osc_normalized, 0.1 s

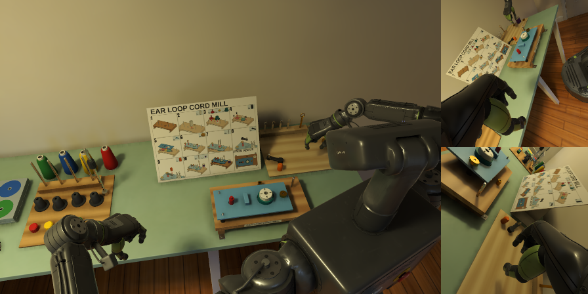R 466 -323 865, 12 -5 -99, 45 89 1, 23, tips 15 20 124, 15 74 125, 6 44 74, -10 40 66, -22 39 59. L 331 431 996, -1 -1 -100, -40 92 0, 25, tips 15 -19 125, 15 -74 125, 7 -44 74, -10 -41 66, -21 -39 60. Base. Camera -144 405 1770, 63 -32 -71, -48 -88 -3

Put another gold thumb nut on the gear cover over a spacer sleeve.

[0.058, -0.117, -0.011, 0.001, -0.006, 0.004, 0.51, 0.000, 0.000, 0.000, 0.000, 0.000, 0.000, 0.000, 0.000, 0.000, 0.000, 0.000, 0.000, 0.000, 0.000, 0.000, 0.001, -0.002, 0.001, 0.000, 0.000, 0.000, 0.49, 0.000, 0.000, 0.000, 0.000, 0.000, 0.000, 0.000, 0.000, 0.000, 0.000, 0.000, 0.000, 0.000, 0.000, 0.000, 0.000, 0.000, 0.000]
